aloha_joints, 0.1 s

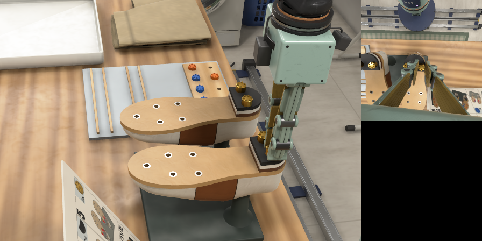R joints -10 4 131 0 46 -163, 478 80 1082, 0 0 -100, 12 99 0, 20. Torso joints 45. Base. Camera 818 810 1737, -17 -77 -62, -98 18 5
[-0.180, 0.068, 2.279, -0.005, 0.797, -2.842, 0.11, 0.045, 0.000, 0.000, 0.000]

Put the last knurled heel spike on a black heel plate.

[-0.180, 0.072, 2.287, -0.005, 0.782, -2.842, 0.06, 0.045, 0.000, 0.000, 0.000]
